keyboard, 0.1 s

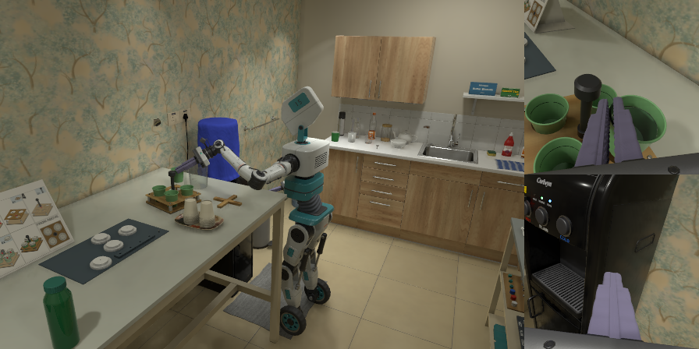R 67 1143 2756, -95 28 -13, -13 0 99, 0. L -443 677 1920, -85 45 -28, -44 -29 85, 7. Base. Camera 1920, 1 34 94, 100 -2 0

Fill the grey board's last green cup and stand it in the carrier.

L> a1 f9 s2 e1 x6
